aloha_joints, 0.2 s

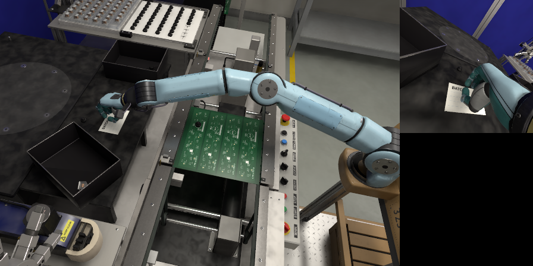R joints 14 72 41 41 106 -31 -128, 1182 -79 34, 26 5 -96, 94 -26 24, 0, tips 18 37 107, 18 56 108, 7 43 75, -10 40 66, -21 39 60. Torso joints 521. Camera 765 599 867, 6 -64 -77, -98 -19 8
[0.236, 1.260, 0.708, 0.723, 1.853, -0.539, -2.228, 0.00, 0.018, 0.037, 0.107, 0.018, 0.056, 0.108, 0.007, 0.043, 0.075, -0.010, 0.040, 0.066, -0.021, 0.039, 0.060, 0.521]

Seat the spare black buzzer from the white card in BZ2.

[0.263, 1.303, 0.836, 0.674, 1.910, -0.537, -2.562, 0.00, 0.018, 0.037, 0.107, 0.019, 0.057, 0.109, 0.007, 0.044, 0.074, -0.010, 0.040, 0.066, -0.021, 0.039, 0.060, 0.521]
